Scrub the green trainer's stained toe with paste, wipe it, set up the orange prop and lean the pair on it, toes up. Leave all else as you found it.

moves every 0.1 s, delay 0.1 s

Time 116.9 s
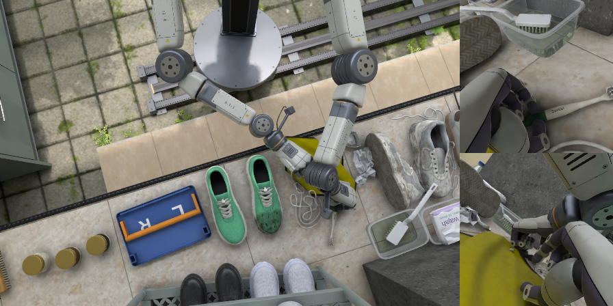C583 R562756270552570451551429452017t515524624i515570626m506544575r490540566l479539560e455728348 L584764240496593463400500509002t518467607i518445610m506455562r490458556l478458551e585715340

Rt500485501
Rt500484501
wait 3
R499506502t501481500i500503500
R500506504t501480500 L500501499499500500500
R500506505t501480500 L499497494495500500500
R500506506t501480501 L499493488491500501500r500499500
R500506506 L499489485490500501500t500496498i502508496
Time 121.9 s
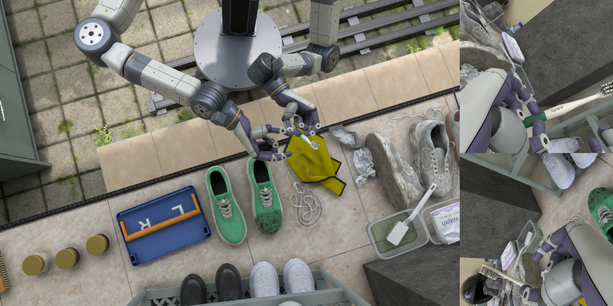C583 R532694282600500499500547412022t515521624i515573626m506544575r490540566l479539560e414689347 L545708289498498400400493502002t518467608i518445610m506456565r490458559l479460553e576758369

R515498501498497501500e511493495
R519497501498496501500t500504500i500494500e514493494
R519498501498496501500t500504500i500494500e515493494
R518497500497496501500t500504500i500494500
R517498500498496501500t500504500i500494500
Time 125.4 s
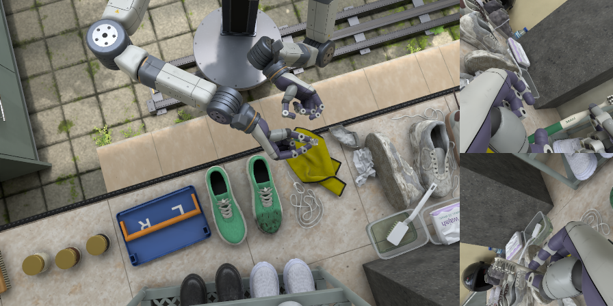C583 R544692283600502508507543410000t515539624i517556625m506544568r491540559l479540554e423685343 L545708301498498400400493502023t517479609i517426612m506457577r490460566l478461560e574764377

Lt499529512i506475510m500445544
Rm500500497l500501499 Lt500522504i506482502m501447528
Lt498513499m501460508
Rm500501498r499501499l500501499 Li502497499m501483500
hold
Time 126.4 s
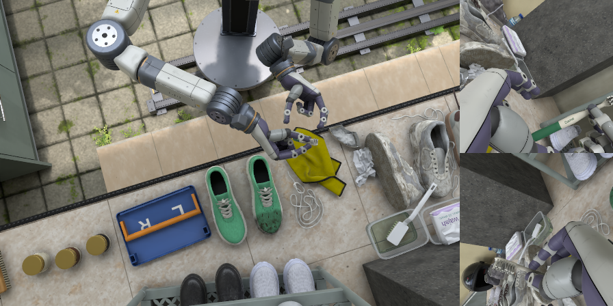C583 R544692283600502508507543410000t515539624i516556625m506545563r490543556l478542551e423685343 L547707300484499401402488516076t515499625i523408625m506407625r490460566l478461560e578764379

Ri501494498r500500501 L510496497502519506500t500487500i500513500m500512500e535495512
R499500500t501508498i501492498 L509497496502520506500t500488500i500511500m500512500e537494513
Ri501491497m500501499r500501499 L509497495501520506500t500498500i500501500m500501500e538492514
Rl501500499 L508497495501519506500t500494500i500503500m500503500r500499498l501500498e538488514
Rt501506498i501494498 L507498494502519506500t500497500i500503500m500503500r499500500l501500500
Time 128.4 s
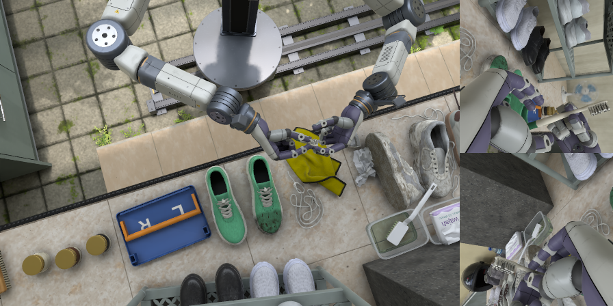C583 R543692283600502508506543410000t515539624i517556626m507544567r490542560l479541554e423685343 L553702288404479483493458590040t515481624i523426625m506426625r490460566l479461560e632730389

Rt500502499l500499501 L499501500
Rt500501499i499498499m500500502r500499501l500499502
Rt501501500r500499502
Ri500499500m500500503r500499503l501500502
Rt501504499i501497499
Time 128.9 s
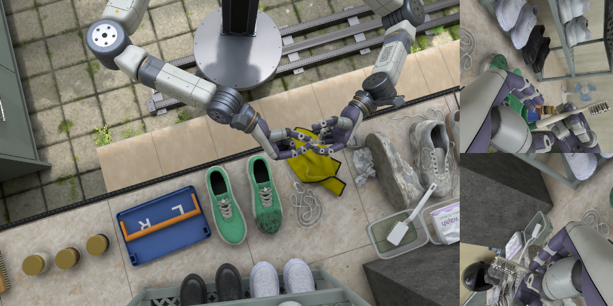C583 R543692283600502508507543410000t515538624i516556625m507544569r490541561l478540555e423685343 L553702288404479483494457590040t515481624i523426625m506426625r490460566l479461560e632730389

Rt500503499r500500501 L499500500
Ri500497499
hold
hold
L496500498496503502500t500495500i500505500m500504500
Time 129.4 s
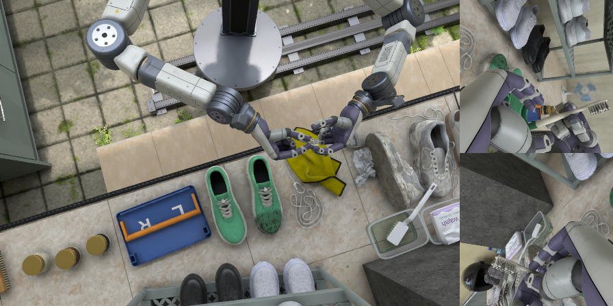C583 R543692283600502508507543410000t514538624i516556625m507544570r490541563l479540556e423685343 L552702288404479483494457590040t515481624i523426625m506426625r490460566l479461560e632730389

L491499495492505505500
Rl500500501 L487500493490506506500t500495500i500505500m500505500
Rt501502500i500498500m500499501r500500501 L487499493490506506500t500496500i500505500m500505500
L488499493490507506500t500496500i500505500
L489499494491507506500t500496500i500505500m500505500
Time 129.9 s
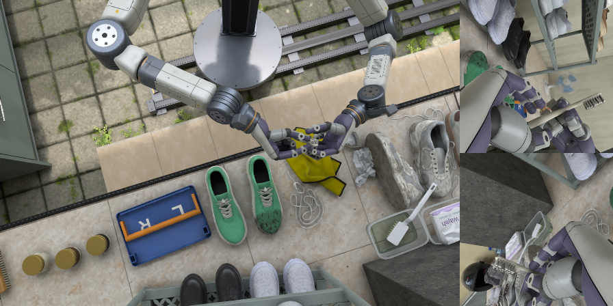C583 R543692283600502508506543410000t515538624i516557626m507544571r490541563l479540557e423685343 L547701286405469496505471595027t515475624i523434625m506433625r490460566l479461560e622741384

Ri500498499 L493499496t500496500i500505500m500505500
Rt500501499i500499499m500500501 L497500499498501501500t500495500i500505500m500505500
Rr500500501l500499501 Li500505500m500505500
Lt500496500i500505500m500505500
L500500499t500495500m500505500
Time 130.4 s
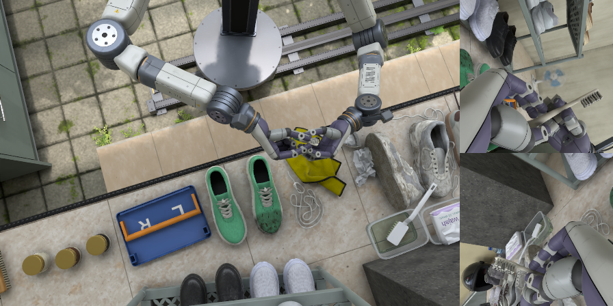C583 R544692283600502508507543410000t514538624i516557625m507543572r490541564l479539558e423685343 L545701285406465503511478597013t515468624i523441626m506440625r490460566l479461560e613747380

Rt501505499i501495499 Lm500503500
Rt501507498i501493498m500500497r500500498l500501498 Lt500499500m500501500
Rr500500497l501500497 Lt501491497i499505498m500504498r500500499l500500499
Rt501505499i501495498m500500497l501501497 Lt501483494i498509497m500507496r500500497l500500497
Rt501504499i501497499m500500498r499500497l500501498 Lt501483494m499508496l501500497
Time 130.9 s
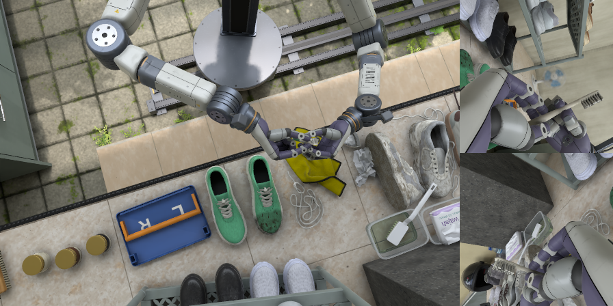C583 R544692283600502508507543410000t515539624i516556625m507543570r491541562l479539556e423685343 L545701285406466503511477597007t515466624i523444625m506443625r490460565l479461559e613747380

Rt500503499i500498499r499500499 Lt501484494i499509497m499508496r500500497
Rt500502500i500499500m500501500 Lr500500497l501499498
R499500500t500500499i500499500m500500501r501500501l501499501 Ll500500498
Rt500498500i500502500 Lr500500497l500500498
R498500500t500496500i499504500 Lr500500497l500500498
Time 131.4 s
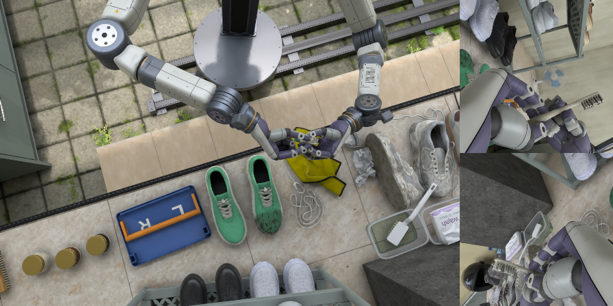C583 R543692283600502508506543410000t514537624i516556626m507544569r490541561l479540555e423685343 L545701285406466503511477597006t515464624i524444626m506443625r490460561l479460555e613747380

Rt501489500i499511500m500500501r500500502l500500501
R499500500t501482500i499517500m500500502l500500502 Lr500499498l500499498
R491500499t501485500r499500502
R475499498m500500502r499500502l500500502
R463499497m499500503l500500502 Lt502485495i498509496r499499499l500499499
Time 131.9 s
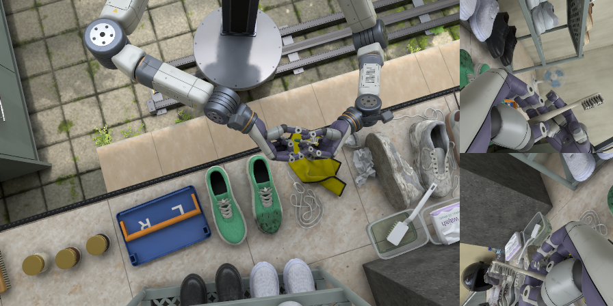C583 R541692283600502508507543410023t515520624i515574625m507543571r490541564l479539557e422685344 L545701285406466503511477597006t515464624i524444626m506443625r490459558l479459552e613747380

R459499497r500500502
R469499498e478505511
R485500499m500500501e490502505 Lt502484495i498509497r500499499
hold
R501500501
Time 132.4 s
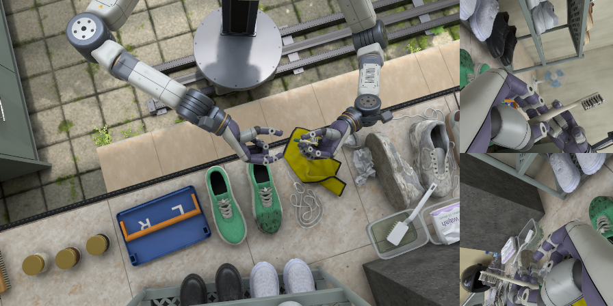C583 R526692282600502508506543410026t515518624i515575625m506543574r490541566l479539559e410688349 L545701285406466503511477597006t515465624i524444625m506443625r490458557l478458552e613747380

hold
hold
Rt500497501i500505501m500500504r500499501
Rt500488501i501515501m499502519r500497512l501498505
Rt500478500i501523500m498522541r498512541l501500526
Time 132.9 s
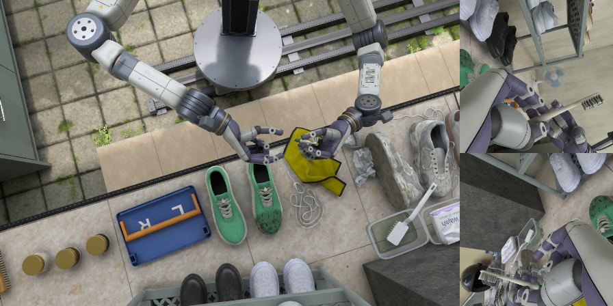C583 R526692282600502508507543410029t515516625i515578626m506543577r490540567l479539559e410688349 L545701285406466503511477597006t515465624i524444626m506443625r490458556l478458551e613747380

Rt500475498i505523498m498555544r497546554l497523546
Rt500481497i504512498m499553529r497564540l490557539
Rt500490498i504507498m500536509r499553514l492559518
Rm500517500r501524500l495541497
Rm500509500r500510498l501517494
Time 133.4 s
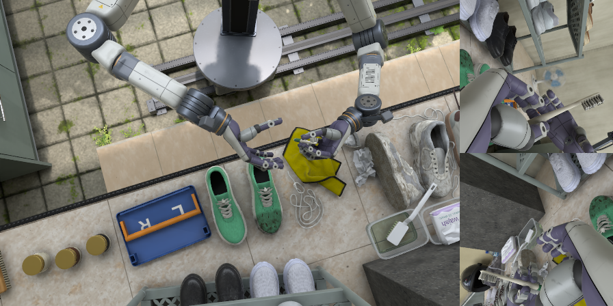C583 R526692282600502508507543410096t515488623i520604624m504599626r487601623l471593607e410688349 L545701285406466503511477597006t515465624i524444626m506443625r490458556l478458551e613747380

Rl501507496 L501500501500499499500t502486495r500499499l500500499
Ri500501500m500502500r500503499l501503498 L509503505500489494500m500507497
L517505511499478489500t502487496i498508497
L517503514498478489500
L512501512497483492500e532471522
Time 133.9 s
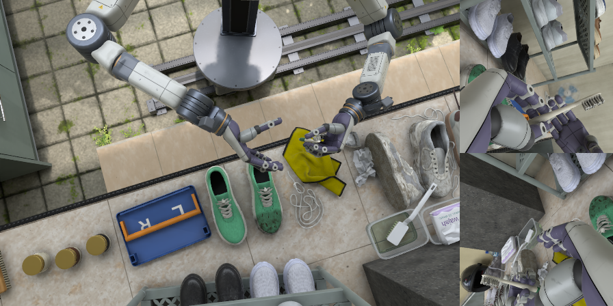C583 R526692282600502508507543410096t515488623i521606624m504606625r488607621l472602604e410688349 L550702287404475484489478597006t516465624i524444625m506443625r490457556l478458551e622742387

L508501508498487494500t502488496m499506497e508497515
L507502506499488494500e489522513
L509502507499486493500e473540513
L514504511498479490500e459551516
R499502500501502502500 L519505513498472486500e453551517
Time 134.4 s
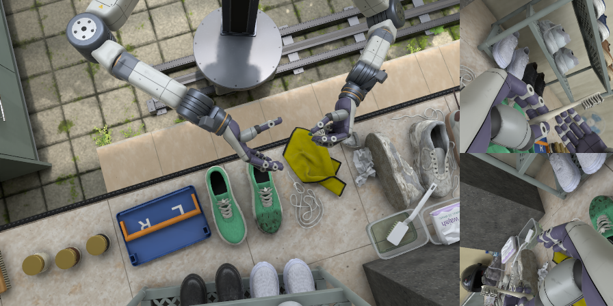C583 R526692282600502508507543410096t515488623i521606624m504606625r488607621l472602604e410688349 L554704291409487461463484591006t516465624i524444625m506444625r490457555l478458551e625743396

R496508499502508509500 L521505514497469485500t502487496
R492513499503513516500 L521505515497469485500
R490514498504516519500 L520506515497470485500
R491515497504517519500 L519506514498470485500e455525508
R492515497504517519500 L518507513498470483500e457521508
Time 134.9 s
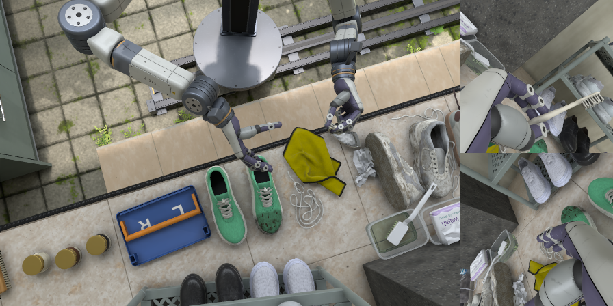C583 R523698281597524490480545413096t515488623i521606624m504606625r488607621l472602604e410676350 L566707297441504420420504559006t516465624i524444626m506444625r490457555l478458551e602764403

R492516497504517519500 L518508513498471482500e461517510
R492516497504517520500 L518510512499473479500e468512512
R493517497505517520500 L518511511500475477500e477508515
R495518496505517519500 L519513510501477475500e488505517
R497521495504516519500 L520515510502480473500e499502518
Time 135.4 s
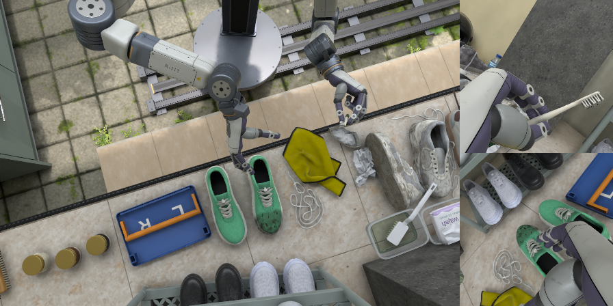C583 R518708278576556466441537428096t515488623i521606624m504606625r488607621l472602604e420666348 L578712303489515402408537516006t516465624i524444625m506444625r490457555l478458551e584772409

R499524494504516519500 L520515509504483472500e509499519
R501527493505516520500 L520516509506485470500e517496520
R505533492505517520500 L520517508508488469500e525492522
R509538490504517519500 L520518507509490469500e529489522
R512542488503516519500e563537490 L520518507510491470500e531486521
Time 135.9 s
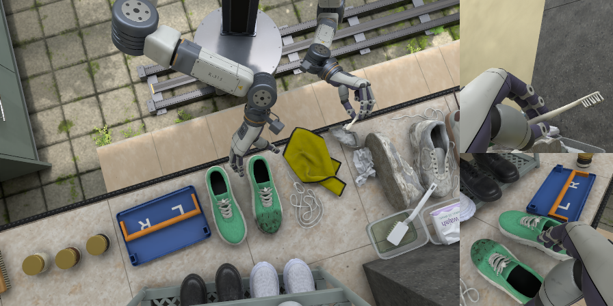C583 R517723274540580454414516452096t515488623i521606624m504606625r488607621l472602604e444663343 L590721308526520406438578500006t516465624i524444626m506444625r490457555l478458551e590771420

R512538489503514517500e555549493 L520519507510491470500
R507525494502509510500 L519520507511491469500
L519521506511492470500
L517522507510493473500
L514526505508494478500
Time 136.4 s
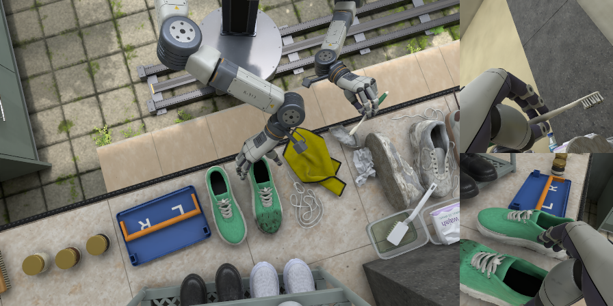C583 R519735270516586452405500467096t515488623i521606624m504606625r488607621l472602604e466678341 L601731312550517415486598512006t516465624i524444626m506444625r490457555l478458551e605763431

L509531502504496487500
L504531501502498494500
L501519501
hold
L500500500
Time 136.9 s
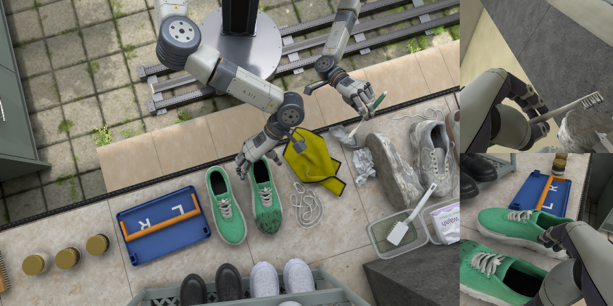C583 R519735270516586452406500467096t515488623i521606624m504606625r488607621l472602604e465678341 L605743313557512419503598517006t516465624i524444626m506444625r490457555l478458550e609760435

hold
hold
hold
Lt501487496i498509497
hold
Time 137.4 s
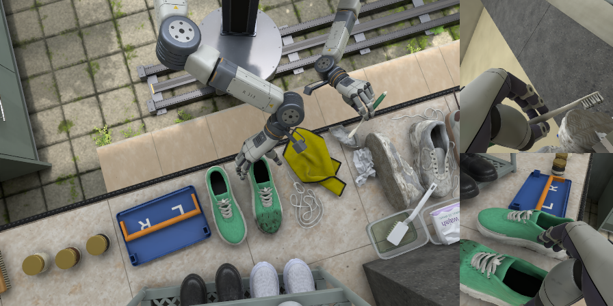C583 R519735270517586452406500467096t515488623i521606624m504606625r488607621l472602604e465678341 L605743313557513419503598517006t516465624i524444626m506444625r490457555l478458550e608760435

hold
hold
hold
hold
hold
Lt501488496i499508497m500505498
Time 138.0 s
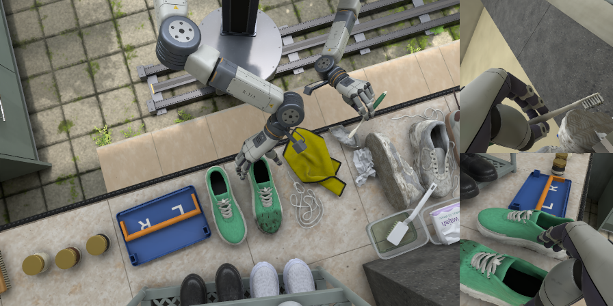C583 R519735270517586452406500467096t515488623i521606624m504606625r488607621l472602604e465678341 L605743313557513419503598517006t515465624i523445626m506444625r490457555l478458551e608760435

hold
hold
Lt501489497
hold
hold
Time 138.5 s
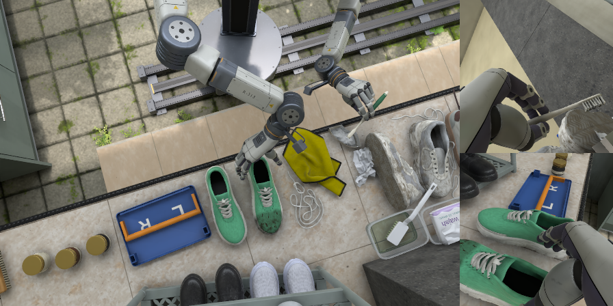C583 R519735270517586452406500467096t515488623i521606624m504606625r488607621l472602604e465678341 L605743313557513419502598517006t515465624i524445626m506443625r490457555l478458550e608760435

hold
Lt501489497i498507497
Lm500504498
Lt502490497i498506497
Lt502489497
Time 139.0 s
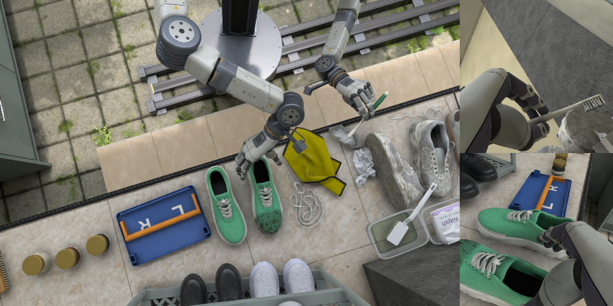C583 R519735270517586452406500467096t515488623i521606624m504606625r488607621l472602604e465678341 L605743313557513419503598517006t515466624i524445625m506444625r490457555l478458550e608760435

hold
Lt502487496i499507498m500505498
Lt502486496
Lt502487496i499508497
Lt502488496
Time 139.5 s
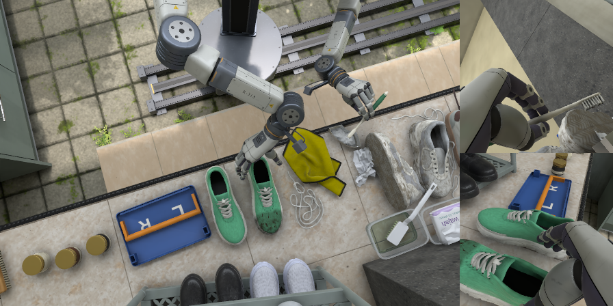C583 R519735270517586452406500467096t515488623i521606624m504606625r488607621l472602604e465678341 L605743313557513419503598517006t515465624i524445626m507443625r490457555l478458550e608760435

Lt501490497
hold
Rt500502501i500498501m500499500r500498500l499500500 Li498507498m499505498
R502509497t500510502i500491502m500495500r500494500l500495503e503511499 L500506500500501500500i498506498
R505524493500502500500t500509501i500491501e510528499 L501515500501502500500t502490497
